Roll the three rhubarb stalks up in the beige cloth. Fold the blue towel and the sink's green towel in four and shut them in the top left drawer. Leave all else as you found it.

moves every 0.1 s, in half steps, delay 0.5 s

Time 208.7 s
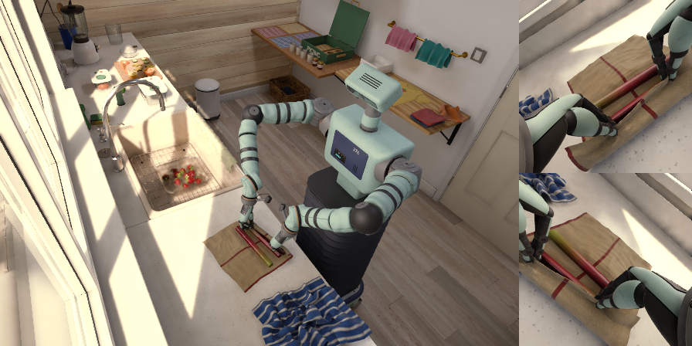C542 R507779476538592508432534435000t511538605i519542605m503547604e504694553 L532780454508593537569468565000t514465606i519458605m504460607e588686413

hold
hold
hold
hold
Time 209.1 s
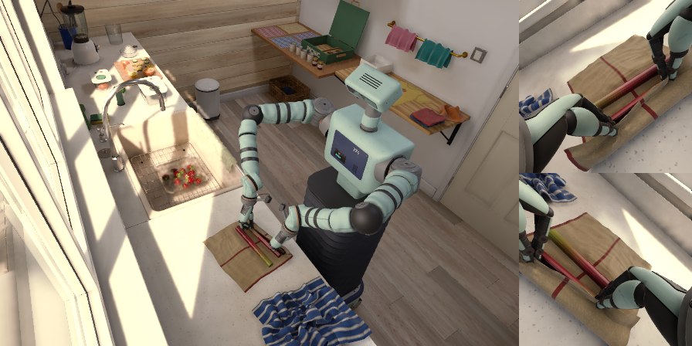C542 R507779476538592508432534435000t511538605i519542605m503547604e504694553 L531780454508593537569468565000t514465606i519458605m504460607e588686413

hold
hold
hold
hold
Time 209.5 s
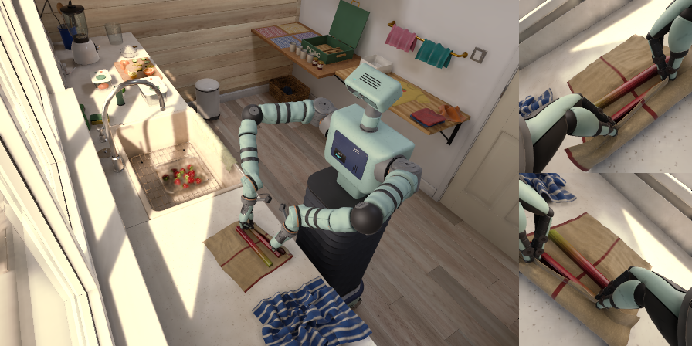C542 R507779476538592508432534435000t511538605i519542605m503547604e504694553 L531780454508593537569468565000t514465606i519458605m504460607e588686413

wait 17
R501494503501502498500 L500494500501502498500
R502490504502502497500 L500488500504502498500
R503486502500502496500 L501486498505502499500
R503484502500502496500t504524490 L501486498505502499500
R501484503503504495500 L498484499505502496500
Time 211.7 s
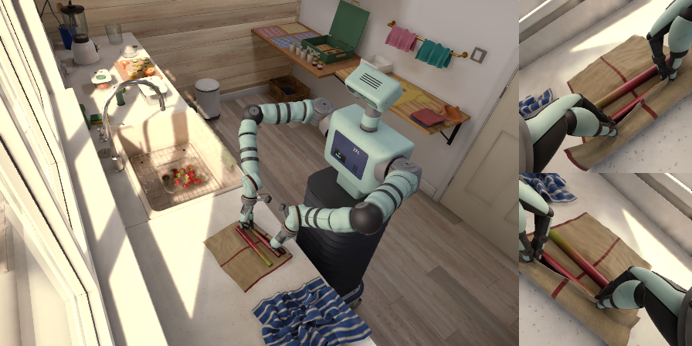C542 R507779476538592508432534435000t511538605i519542605m503547604e504694553 L531780454508593537569468565000t514465606i519458605m504460606e588686413

R501484503503504495500m501496498 L498484499505502496500
R502484504503504495500 L498484499507502497500
R502484504503504495500 L499484497507502497500
R502484501501504494500 L499484497505502496500
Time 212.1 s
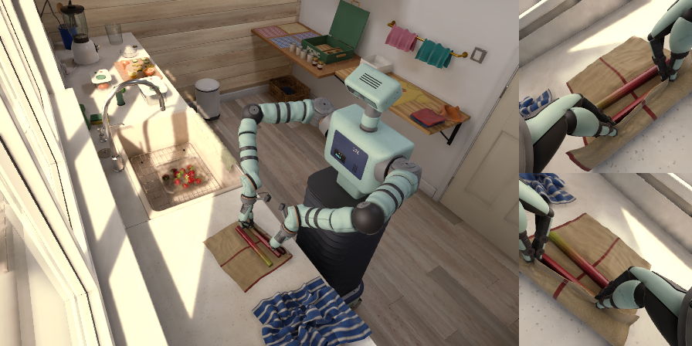C542 R507777477541591508432537437000t511538605i519542605m503547604e504692553 L531777453511591540569464563000t514465606i519458605m504460606e589685412

R502484501503504495500 L498484499506502494500
R501484503504502493500 L497486498506502494500
R500484500504502493500 L496486495506502494500
R496486500504504493500 L493486496506502494500
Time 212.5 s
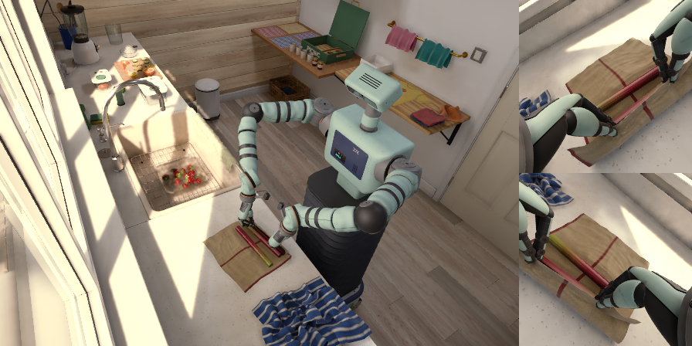C542 R507774477545589509431541440000t511538605i519542605m504547604e504691554 L530774453514589544569459560000t514465606i519458605m504460606e590683411

R496486500505504491500 L491484495507502492500e496498502
R494486499507502492500 L491484495507502492500
R494484499507502492500 L490486494507502492500
R496486500507504492500 L491486492507502492500
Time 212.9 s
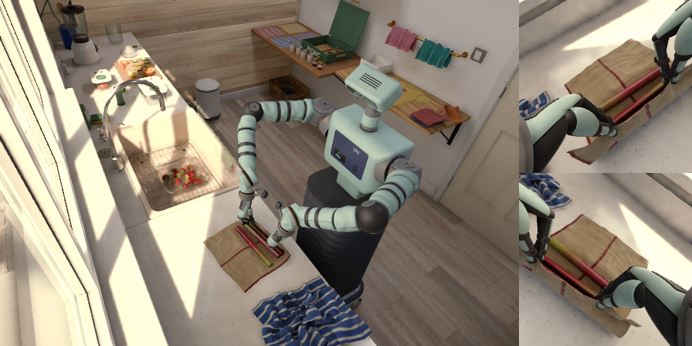C542 R507771477550586510432546443000t511538605i519542605m504547604e504690554 L529772452519586548568454557000t514465606i519458605m504460606e591683411

R495486497505504491500 L491486492507502492500
R495486497505502491500 L491488492506502494500
R494488499504502493500 L491486495506502494500
R496490500504502493500 L493488496506502494500
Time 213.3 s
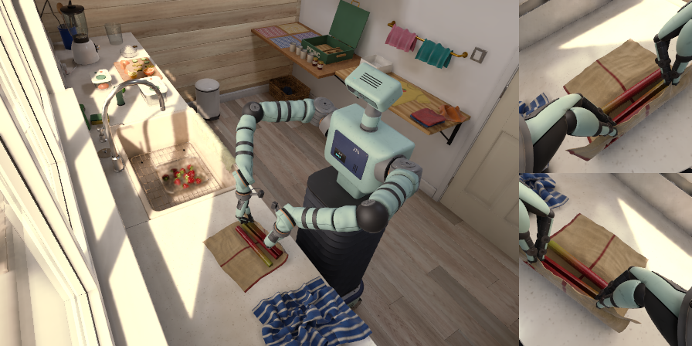C542 R506769476556582513434553447000t511538605i519542605m504547604e504690552 L527769451524582552566447554000t514465606i519458605m504460606e590683411

R497490501505502496500 L495490497505502496500
hold
R502496501500500500500
hold
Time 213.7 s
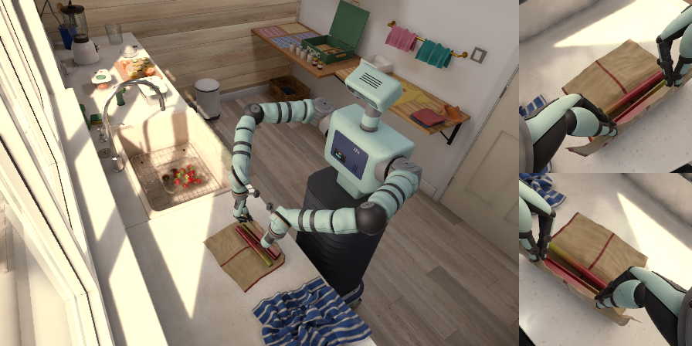C542 R504766476561578514436559450000t511538605i519542605m504547604e505691550 L525766449529578555563441550000t514465606i519458605m504460606e589685411

hold
hold
hold
R501496503
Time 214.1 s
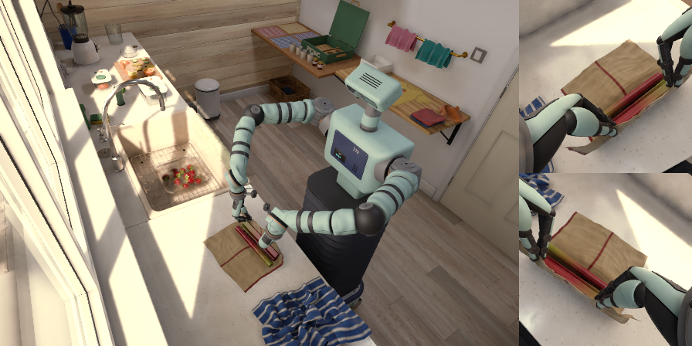C542 R504765475563576516437561452000t511538605i519542605m504547604e505691549 L524765449532576557563438548000t514465606i519458605m504460606e589686412

L504496500
R502498504
hold
hold
R501496503
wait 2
